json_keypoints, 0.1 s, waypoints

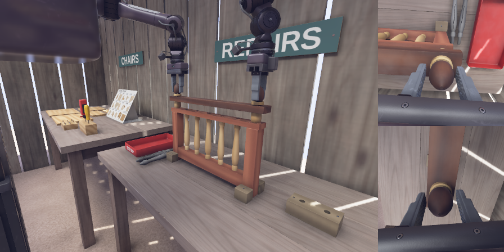R 539 -270 354, 0 0 -100, 99 11 0, 46. L 569 148 355, 0 0 -100, 10 100 0, 46. Base. Camera -38 -539 406, 68 69 -25, 71 -71 0
{"right": {"points": [539.6, -269.9, 473.5, 506.5, -274.0, 353.6, 572.5, -266.3, 353.5]}, "left": {"points": [568.6, 147.9, 475.1, 572.0, 180.9, 355.2, 565.4, 115.5, 355.0]}, "base": [0.0, 0.0, 0.000]}

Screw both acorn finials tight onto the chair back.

{"right": {"points": [539.8, -269.9, 474.2, 508.9, -283.1, 354.4, 570.1, -257.1, 354.1]}, "left": {"points": [568.4, 148.4, 474.3, 562.0, 180.9, 354.3, 574.2, 116.3, 354.2]}, "base": [-0.1, -0.1, 0.000]}
